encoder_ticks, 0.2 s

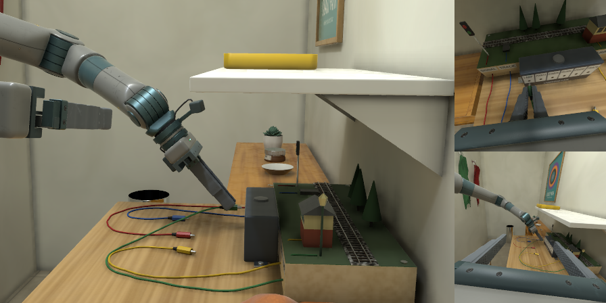R joints 6 26 17 130 -81 79 -35, 477 -187 1068, 35 93 -15, 93 -36 -5, 128. L joints 72 43 -96 95 -144 48 63, 761 223 836, 64 -13 -76, -21 -98 0, 12. Torso joints 737. Camera 586 -821 1135, 16 97 -18, 99 -16 1
2111,2345,2241,3525,1128,2942,1652,128,2863,2533,952,3134,414,2593,2767,12,737

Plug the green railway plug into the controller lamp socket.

2111,2345,2241,3525,1129,2942,1651,128,2868,2512,954,3093,435,2578,2745,0,737
